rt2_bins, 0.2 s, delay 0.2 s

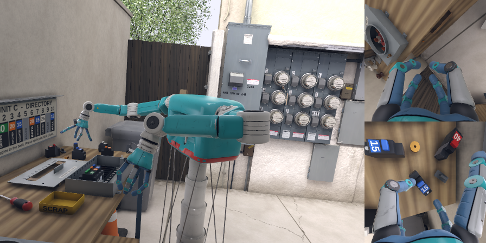R 578 -558 103, 32 4 -95, 14 -99 1, 55, tips 0 -34 123, 96 0 109, 0 34 123, -92 0 112. L 501 391 184, 42 9 -90, -45 -85 -29, 27, tips 0 21 123, 21 0 123, 0 -20 123, -21 0 123. Base. Camera 693 1050 521, -47 -87 -17, -88 46 9

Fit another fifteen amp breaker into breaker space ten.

0 129 130 123 128 127 111 144 128 128 128 128 128 128 128 128 128 128 128 128 128 128 128 128 128 128 198 128 128 128 128 128 128 128 128 128 128 128 128 128 128 128
